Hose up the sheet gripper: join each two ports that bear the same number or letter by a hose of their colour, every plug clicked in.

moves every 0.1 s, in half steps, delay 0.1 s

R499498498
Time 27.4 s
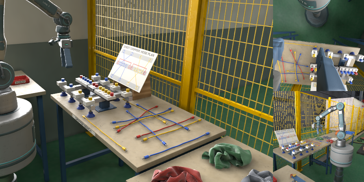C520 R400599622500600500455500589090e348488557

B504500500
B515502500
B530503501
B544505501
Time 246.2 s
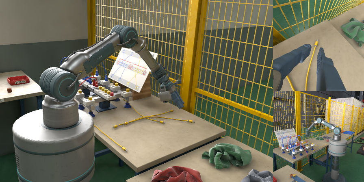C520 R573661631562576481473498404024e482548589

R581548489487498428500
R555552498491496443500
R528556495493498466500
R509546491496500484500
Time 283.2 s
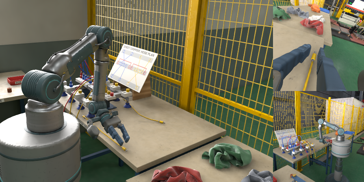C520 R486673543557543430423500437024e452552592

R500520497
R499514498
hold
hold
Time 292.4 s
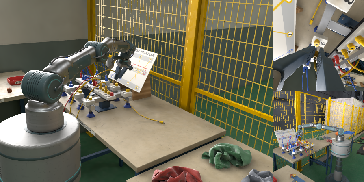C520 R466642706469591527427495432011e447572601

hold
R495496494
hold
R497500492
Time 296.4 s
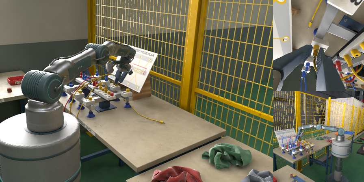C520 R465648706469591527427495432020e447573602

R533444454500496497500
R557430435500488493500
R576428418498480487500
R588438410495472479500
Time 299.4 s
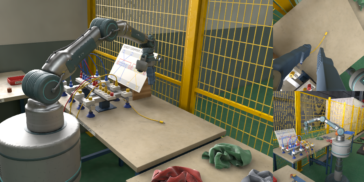C520 R523631644517597485465492407024e459539580

R503602446485520452500
R501598450488510457500
R500582458493502463500
R499562468495498472500
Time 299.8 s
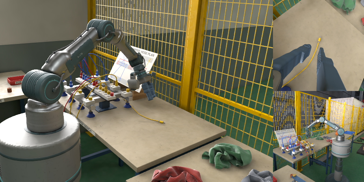C520 R524652634543586473452496413024e454541585

R499532481498498484500
R499512491
hold
hold
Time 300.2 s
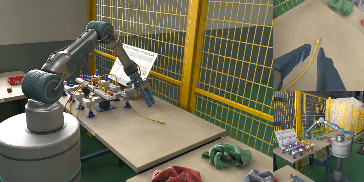C520 R524659632551581473452500412024e453543587

R528514477486506483500
R557534456474512467500
R576554448467516450500
R575554451469514443500
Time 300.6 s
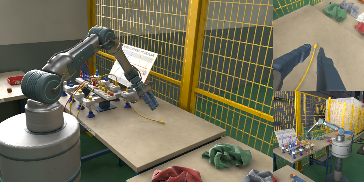C520 R531663627560570461448498415024e455551590

R549558465477510458500
R522558479488506477500
R505544489495502489500
R500532493
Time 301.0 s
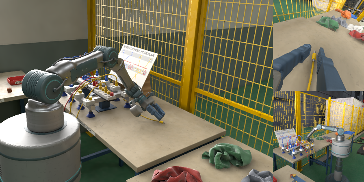C520 R540675621571548449442500419024e458576596

R500516497
R500512497
hold
hold
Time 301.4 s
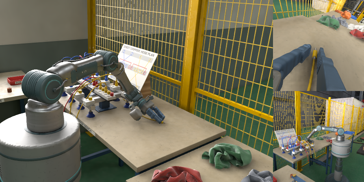C520 R540679621572547449442500419024e459581596

hold
R498500497
R498502497
R498504497
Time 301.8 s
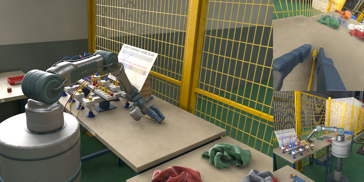C520 R540679621572547449442500419024e459582596

hold
hold
R505500496500494503500
R508498494500488503495
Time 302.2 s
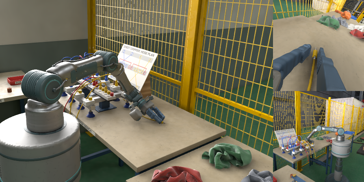C520 R540679621572546449442500418024e459582597

R508498494501488502500
R505498494
hold
hold
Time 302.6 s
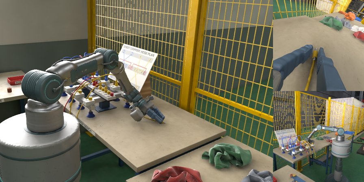C520 R542679621575547454447500415019e459579596

hold
R499498496500500500481
hold
hold
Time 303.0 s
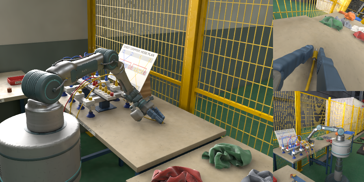C520 R542679621575547453447500415013e459579596

hold
R498492497
R496484498
R494468502
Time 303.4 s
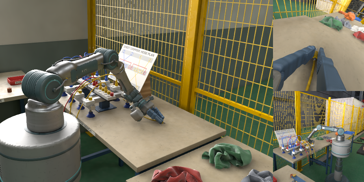C520 R542679621575547453447499415011e459578596

R489454505
R491454504
R493474500500502500500
hold
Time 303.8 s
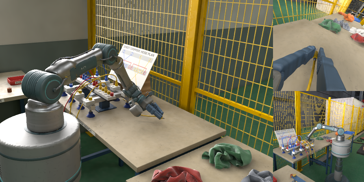C520 R540672622575547454448500415011e458572596

R500498497
hold
hold
hold
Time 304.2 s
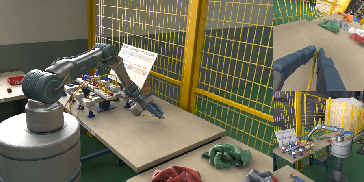C520 R540672622575547453447499415011e458572596

hold
R497454500
R494410502500498497500
R490370507498498494500
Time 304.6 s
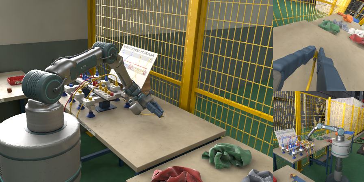C520 R540667622575547453447500415011e457570595

R484360509494498492500
R482354516492496489500
R477352516492494486500
R476352515492494486500
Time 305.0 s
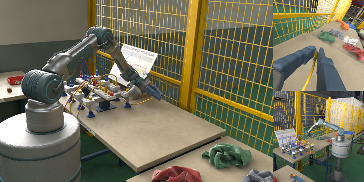C520 R537639625579541455450500413011e452551592

R474352516492494486500
R473354517492492486500
R470356517492492486500
R463358514495492489500
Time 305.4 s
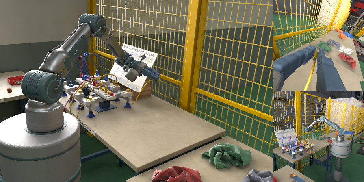C520 R532610629585531458455500410011e444536587

R458358513497492492500
R447364511499494498500
R434376508503496508500
R405406502514498527500
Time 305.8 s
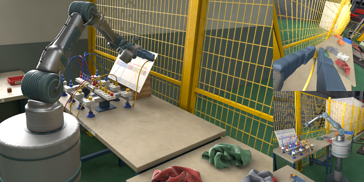C520 R524586632588527461460500408011e435521580

R380436495523502545500
R359464493529504561500
R353482495530504569500
R348492498533502573500
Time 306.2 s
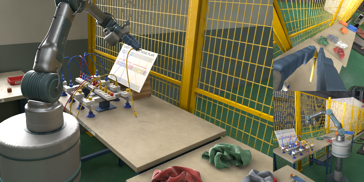C520 R498571631574559468460501408011e423507567

R345494500533502573500
R344490502533502573500
R342486503533500573500
R343480504533498573500
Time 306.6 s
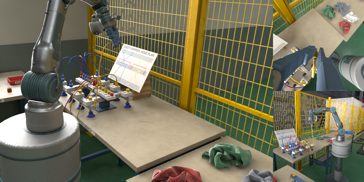C520 R467569631537591484459500409011e417498553

R343476504531498571500
R345468508532496568500
R349462510532492565500
R365460511532490558500
